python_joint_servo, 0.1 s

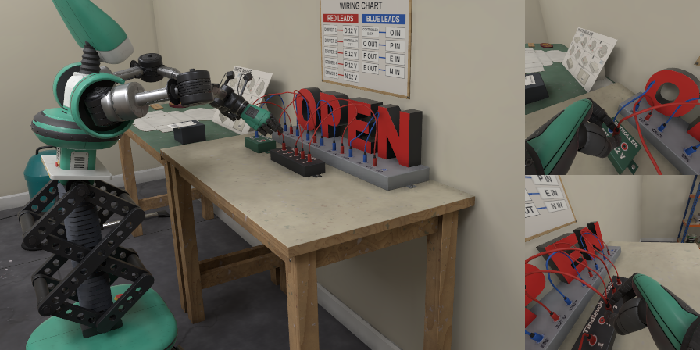R joints 118 46 -113 108 43 -89 167, 635 -239 130, 70 9 -71, 10 -99 -2, 1, tips 15 36 123, 16 58 125, 6 45 63, -10 43 56, -22 42 51. L joints 112 16 -106 94 45 -88 165, 641 1 128, 63 -31 -71, -42 -91 2, 0, tips 16 -37 124, 16 -59 125, 7 -45 63, -10 -43 56, -22 -42 51. Torso joints 178. Base. Camera -230 -1888 578, 41 86 -31, 89 -45 -6
right.servo_j([2.052, 0.797, -1.972, 1.880, 0.758, -1.556, 2.916])
right.gripper.move(0.001)
right.move_thumb(0.015, 0.036, 0.123)
right.move_index(0.016, 0.058, 0.125)
right.move_middle(0.006, 0.045, 0.063)
right.move_ring(-0.010, 0.043, 0.056)
right.move_little(-0.022, 0.042, 0.051)
left.servo_j([1.954, 0.276, -1.850, 1.637, 0.782, -1.533, 2.880])
left.gripper.move(0.000)
left.move_thumb(0.016, -0.037, 0.124)
left.move_index(0.016, -0.059, 0.125)
left.move_middle(0.007, -0.045, 0.063)
left.move_ring(-0.010, -0.043, 0.056)
left.move_little(-0.022, -0.042, 0.051)
torso.move(0.178)
base.move(0.000, 0.000, 0.000)

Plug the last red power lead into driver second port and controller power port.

right.gripper.move(0.000)
right.move_thumb(0.017, 0.047, 0.119)
right.move_index(0.018, 0.046, 0.121)
right.move_ring(-0.010, 0.044, 0.056)
right.move_little(-0.021, 0.042, 0.052)
left.move_thumb(0.018, -0.050, 0.120)
left.move_index(0.018, -0.046, 0.120)
left.move_middle(0.007, -0.045, 0.062)
left.move_ring(-0.011, -0.042, 0.056)
left.move_little(-0.021, -0.042, 0.051)
